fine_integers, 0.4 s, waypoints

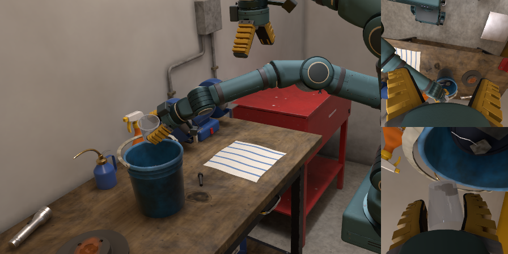R 743 298 274, 81 32 -49, -55 71 -44, 60. L 386 258 536, 0 0 -100, 0 100 0, 87. Camera -59 1040 758, 60 -69 -41, -78 -61 -11
74307,29787,27364,-9069,18714,-862,5976,38648,25837,53582,0,-31415,-1,8695

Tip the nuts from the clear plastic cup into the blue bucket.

75204,28966,27164,-11278,16824,-2674,4561,38636,25853,53586,0,-31416,-1,8702
